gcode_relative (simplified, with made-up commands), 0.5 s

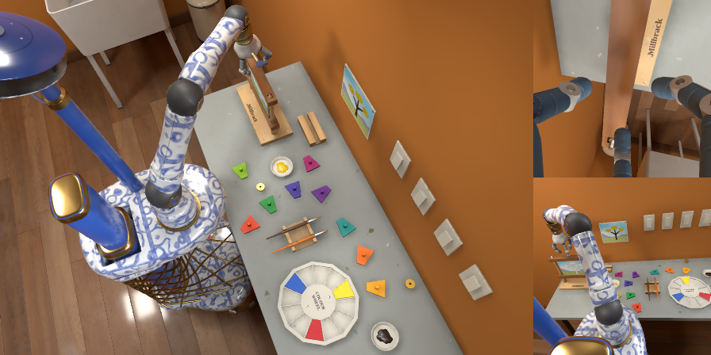R 493 348 1121, 15 11 -98, -92 39 -9, 62, tips 0 -39 146, 34 19 146, -33 19 146. Base. Camera 258 -636 2285, 9 42 -90, 93 -36 -8

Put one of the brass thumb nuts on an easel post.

G91 G1 X25.5 Y-20.8 Z26.0 A20.2 B-2.9 C-31.0 S36.1
M100 (thumb) 0.0 9.4 -1.5
M100 (index) -9.4 -6.5 -2.2
M100 (middle) 10.0 -5.7 -2.3
